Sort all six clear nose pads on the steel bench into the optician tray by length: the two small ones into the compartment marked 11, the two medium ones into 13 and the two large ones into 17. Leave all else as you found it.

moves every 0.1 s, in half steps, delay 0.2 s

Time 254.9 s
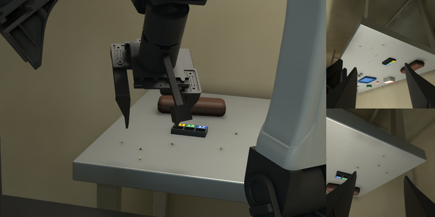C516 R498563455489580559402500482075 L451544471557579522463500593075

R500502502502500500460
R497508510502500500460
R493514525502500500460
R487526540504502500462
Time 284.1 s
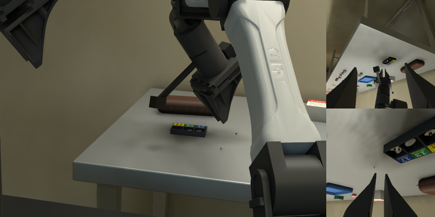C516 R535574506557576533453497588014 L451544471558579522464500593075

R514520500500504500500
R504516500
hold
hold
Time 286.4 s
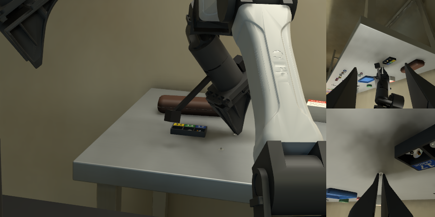C516 R542580507559575530457497590006 L451544471558579522464500593075

R470474502500460500500
R456476503500456500500
R442480503500456500500
R434484504500456500500
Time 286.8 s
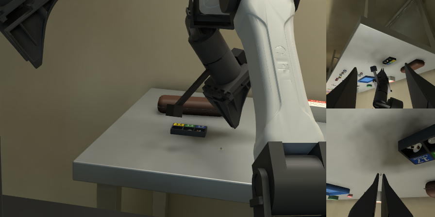C516 R539576507554575538444498583006 L451544471558579522464500593075

R428490505500456500500
R428494503500456500500
R436496502500458500500
R442498503500456500500
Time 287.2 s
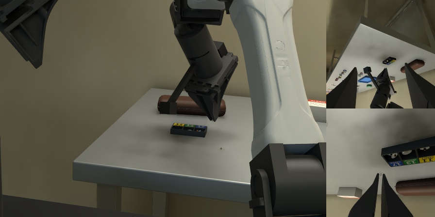C516 R527574507541575551423499564006 L452544471558579522464500593075

R450502504500456500500
R460504503500456500500
R470504502502462500500
R480506500502470500500
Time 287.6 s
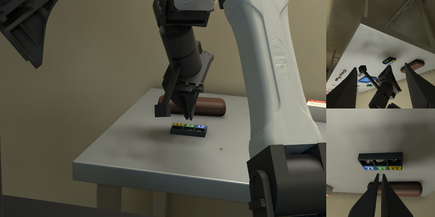C516 R515574507524575561407499537006 L452544471558579522464500593075

R488506501500482500500
R492506501
hold
hold
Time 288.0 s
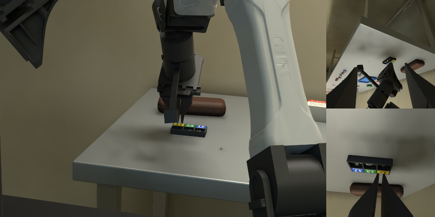C516 R512576507514576564402500522006 L451544471558579522464500593075

R498508504
R497516506502498500500
R497516504
R500512502
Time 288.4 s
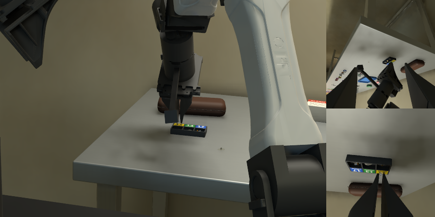C516 R512576508514575564402500521006 L452544471558579522464500593075

R500508502
R498508502500498500503
hold
hold
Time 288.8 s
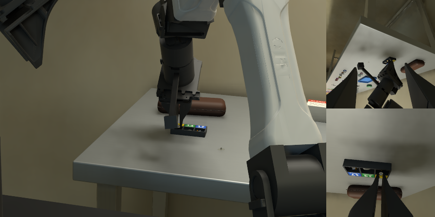C516 R512578508513575565402499521006 L451544471558579522464500593075

hold
hold
hold
hold
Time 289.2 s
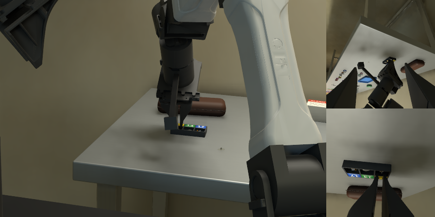C516 R512578508513575565402499521007 L452544471558579522464500593075

R500492500
R500482498500502500500
R503474494500512502500
R512472486500528502504
R523476475500542502500
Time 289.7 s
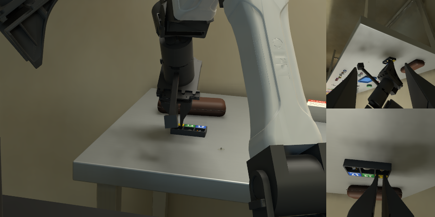C516 R512577508514575565402499521007 L452544471558579522464500593075

R532482464500552502500
R543486453500556502500
R550488444500558502500
R551494439500558502500
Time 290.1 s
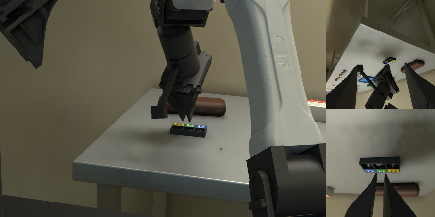C516 R517573502532576557414498551011 L452544471558579522464500593075

R551500441500560502500
R548504446498560502500
R543506453500558502500
R536510461500554502500
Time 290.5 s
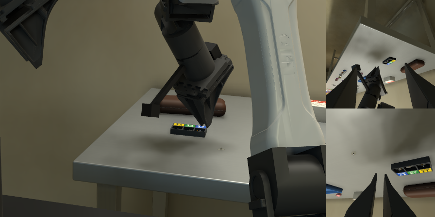C516 R525573492548577543436497577011 L452544471558579522464500593075

R528518468500548500500
R519520477500538500500
R512518486500528500500
R505516495500518500500
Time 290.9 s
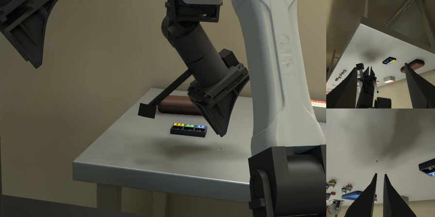C516 R531576485558578525465496594011 L452544471558579522464500593075

R504512498
R504508500
hold
hold
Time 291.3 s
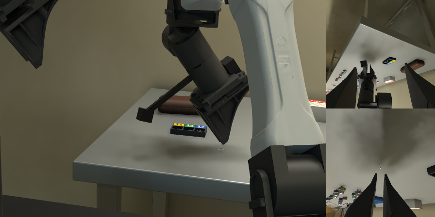C516 R532578484559578519474496597011 L452544471558579522464500593075

hold
R504510502500500498500
R506518501
R506518501
R504514502
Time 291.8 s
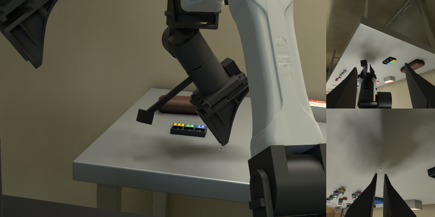C516 R532579484560578519474496597011 L452544471558579522464500593075

R504510500
R504506500
hold
hold
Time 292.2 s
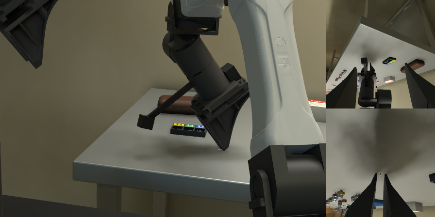C516 R533581484560578519475496597011 L452544471558579522464500593075

R502506498500500498497
R500506498
hold
hold
hold
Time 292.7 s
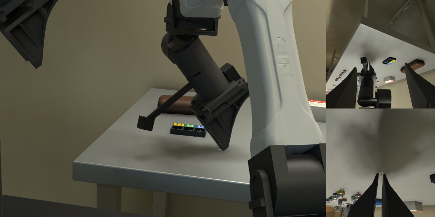C516 R533581484561577519474496597007 L452544471558579522464500593075

hold
R500506500500500500497
R500504500
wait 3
R500494500
R500482502498498502509
R497474506500488502500
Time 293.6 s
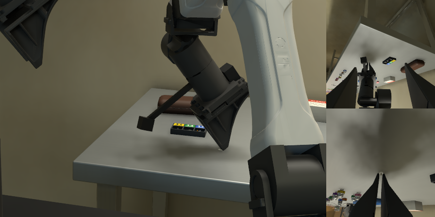C516 R533581484561577519474496597005 L452544471558579522464500593075

R492472513500472500509
R485476524500458498509
R478480535500448498500
R469482546500444500500
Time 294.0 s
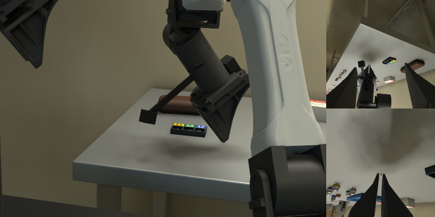C516 R532577485558577525463497593006 L452544471558579522464500593075

R464486555502442500500
R463490557502442498500
R460492555502442498500
R464498549500442498500
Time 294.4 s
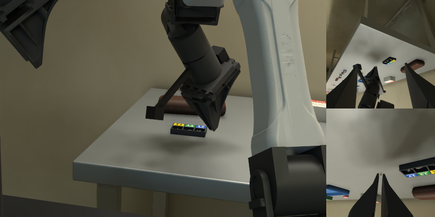C516 R527574494546576545433497574006 L452544471558579522464500593075

R467504544500442498500
R470506536500446498500
R475506529502452500500
R482508520500462500500
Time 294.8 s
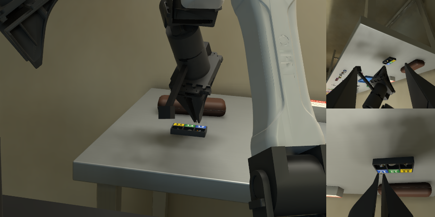C516 R520574503528576559411499545006 L451544471558579522464500593075

R488510514500470498500
R493512507500482498500
R498510504
R500508502
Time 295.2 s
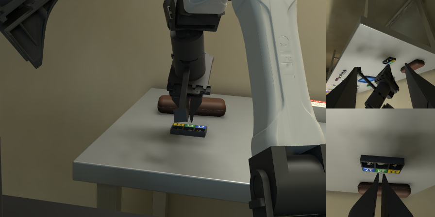C516 R517575506515575564403499523006 L452544471558579522464500593075

hold
hold
R502510504
R502518504
R502516504
